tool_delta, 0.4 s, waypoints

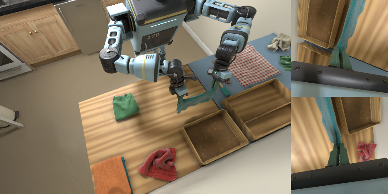R 159 686 338, 24 92 -30, 30 -37 -88, 4. L 357 686 413, 0 92 -39, -40 36 84, 6. Base. Camera 1704, -4 88 47, 100 5 0

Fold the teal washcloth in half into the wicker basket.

R501500499500500500496 L499500500500500500501 B516504501
